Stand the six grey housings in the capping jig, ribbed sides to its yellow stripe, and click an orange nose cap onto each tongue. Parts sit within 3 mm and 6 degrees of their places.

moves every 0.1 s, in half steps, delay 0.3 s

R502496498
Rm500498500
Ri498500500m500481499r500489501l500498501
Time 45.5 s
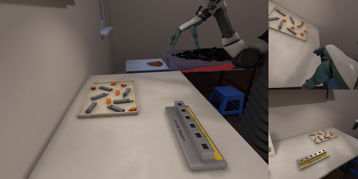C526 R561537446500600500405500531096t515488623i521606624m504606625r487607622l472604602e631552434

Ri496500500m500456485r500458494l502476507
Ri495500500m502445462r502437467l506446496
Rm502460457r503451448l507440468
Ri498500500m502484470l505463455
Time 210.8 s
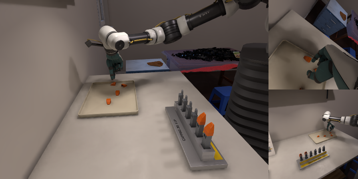C526 R469574446500597476506524597016t515525624i515569625m507544574r490540566l479539559e546521459

hold
R504502502
R506508502
R506518504
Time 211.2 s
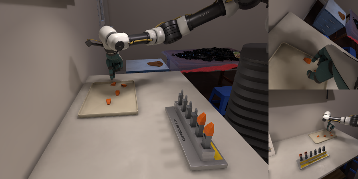C526 R468574447498597478507523597016t515525624i515569625m507544574r490540566l479539559e546522459

R506522504
R506522502
R506516500
R504508500
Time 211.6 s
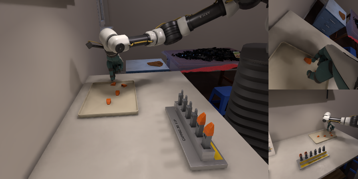C526 R468577448498597477507523597016t515525624i515569625m507544574r490540566l479539559e546523459

R502502500
R502498496
R500498488
R497498480
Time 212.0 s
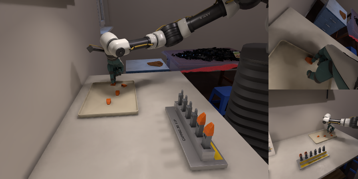C526 R469580448498597478507523597016t515525624i515569625m507544574r490540566l479539559e547525458

R495498476
R497498478
R499498484
R502492490
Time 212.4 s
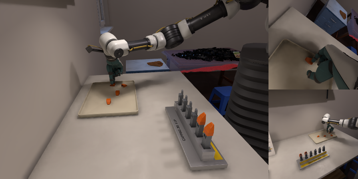C526 R468580445498597478507523597016t515525624i515569625m507544574r490540566l479539559e547526454

R504486496
R504480502
R504478502
hold
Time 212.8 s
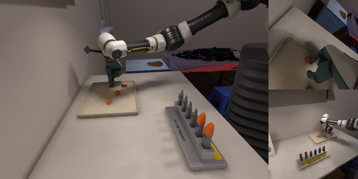C526 R467580442499597478507523597016t515525624i515569625m507544574r490540566l479539559e546528449

R504492500
hold
hold
R504490500
